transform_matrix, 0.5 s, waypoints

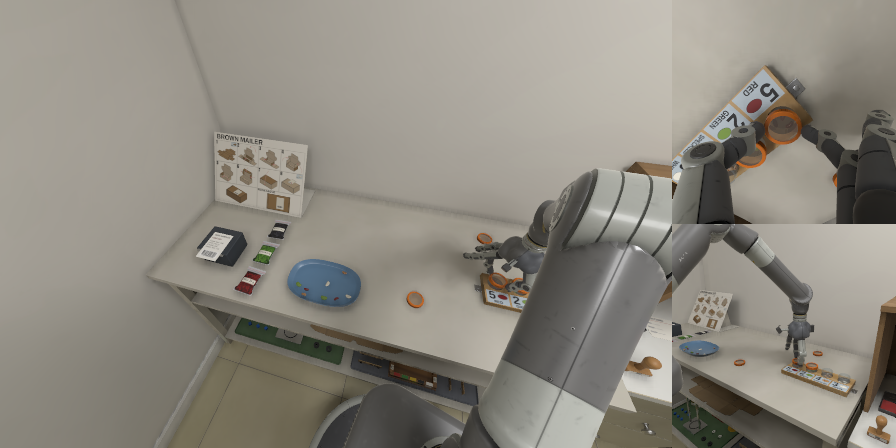R 638 -71 59, 3 2 -100, 52 86 3, 49, tips 0 -38 176, 30 112 167, 0 34 178, -30 111 168. Base. Camera 10 195 764, 60 33 -73, 48 -88 0
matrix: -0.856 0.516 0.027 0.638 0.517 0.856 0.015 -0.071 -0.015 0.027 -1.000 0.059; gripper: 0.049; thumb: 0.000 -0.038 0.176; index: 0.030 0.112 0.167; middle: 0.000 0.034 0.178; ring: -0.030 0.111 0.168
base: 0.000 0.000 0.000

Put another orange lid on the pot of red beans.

matrix: -0.856 0.516 0.027 0.638 0.516 0.856 0.016 -0.071 -0.015 0.027 -1.000 0.064; gripper: 0.056; thumb: 0.000 -0.042 0.176; index: 0.030 0.112 0.168; middle: 0.000 0.038 0.178; ring: -0.030 0.110 0.168
base: 0.000 0.000 0.001
